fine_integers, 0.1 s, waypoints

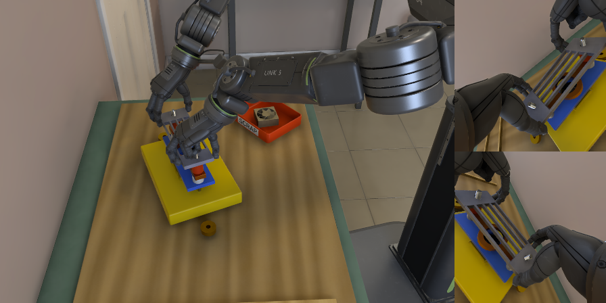R 633 -124 142, 2 1 -100, 92 38 2, 63, tips 12 -2 104, 20 76 106, 5 72 105, -8 36 47, -18 35 43. L 612 23 141, 1 0 -100, -100 10 -1, 63, tips 12 2 104, 19 -75 105, 5 -72 105, -9 -36 47, -18 -35 42. Base. Camera 699 706 757, -16 -73 -66, -97 24 -3
63341,-12409,14197,17404,26073,279,6337,1245,-229,10397,1982,7557,10555,548,7178,10520,-846,3615,4711,-1802,3466,4309,61178,2333,14099,-21049,23181,-163,6322,1179,210,10403,1937,-7546,10533,523,-7197,10520,-892,-3572,4718,-1838,-3503,4250,0,0,0

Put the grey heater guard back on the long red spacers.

63096,-13379,17197,17422,26055,262,6005,1240,54,10495,1985,7283,10533,550,7153,10516,-846,3415,5511,-1802,3266,5009,61423,3303,17099,-21041,23195,-155,6041,1271,25,10403,1995,-7192,10543,525,-7179,10521,-792,-3372,5518,-1738,-3303,5050,-20,7,-2
